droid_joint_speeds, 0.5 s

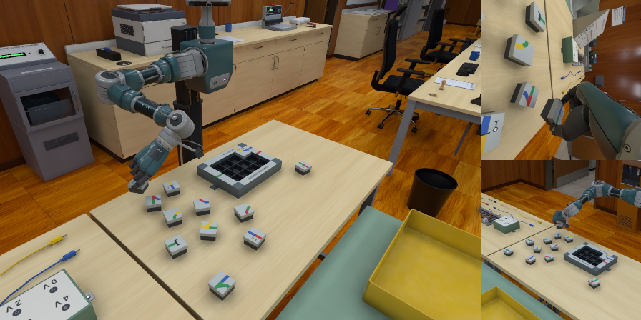R joints 103 93 -112 100 39 -100 56, 333 -634 943, -55 -30 -78, 47 -88 1, 27, tips 15 18 124, 15 74 125, 6 45 63, -10 43 56, -22 42 51. Torso joints 661. Base. Camera 1041 -1070 1515, -50 69 -53, 79 61 4

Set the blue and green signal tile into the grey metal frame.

[0.18, 0.13, -0.16, 0.46, -0.18, 0.24, -0.28, 0.88, 0.000, 0.000, 0.000, 0.000, 0.000, 0.000, 0.000, 0.000, 0.000, 0.000, 0.000, 0.000, 0.000, 0.000, 0.000, -0.002, 0.000, 0.000, 0.000]
